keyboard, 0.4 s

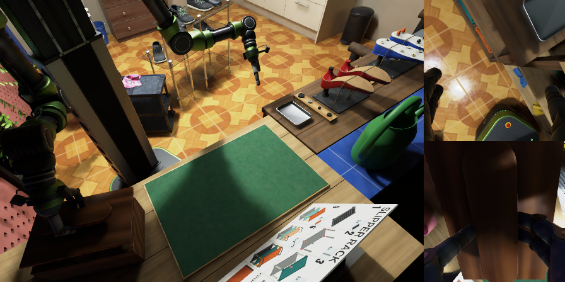R -412 570 235, 2 100 -8, -20 9 98, 46, tips 0 -29 144, 12 33 147, -12 33 146. L 180 692 1009, 26 95 -17, -9 -15 -99, 126, tips 0 75 145, 12 -74 147, -12 -74 147. Base. Camera 780, -6 76 65, 100 8 0

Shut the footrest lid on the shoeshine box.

R> a6 f6 s2 x14
